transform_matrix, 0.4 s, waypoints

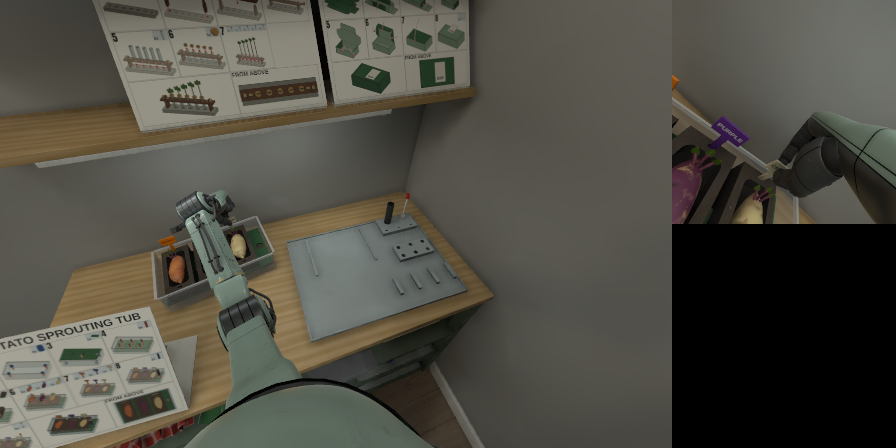R 858 176 143, 19 -23 -96, 98 10 17, 0, tips 19 45 148, 22 66 150, 8 54 76, -14 52 67. Base. Camera 108 -22 798, 68 -19 -71, -27 -96 0
matrix: -0.054 0.980 0.191 0.858 0.969 0.097 -0.225 0.176 -0.239 0.173 -0.955 0.143; gripper: 0.000; thumb: 0.019 0.045 0.148; index: 0.022 0.066 0.150; middle: 0.008 0.054 0.076; ring: -0.014 0.052 0.067
base: 0.000 0.000 0.000

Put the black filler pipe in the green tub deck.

matrix: -0.054 0.980 0.191 0.858 0.969 0.098 -0.225 0.176 -0.239 0.173 -0.955 0.145; gripper: 0.003; thumb: 0.019 0.040 0.148; index: 0.021 0.072 0.150; middle: 0.008 0.053 0.085; ring: -0.014 0.050 0.075
